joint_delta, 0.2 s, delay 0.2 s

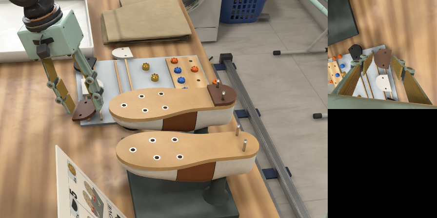R joints 20 48 80 -1 71 -86, 784 -280 903, -31 9 -95, 87 -38 -32, 71. Torso joints 45. Base. Camera 818 810 1737, -17 -77 -62, -98 18 5

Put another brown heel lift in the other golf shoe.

R500499504500495500500 B500500500
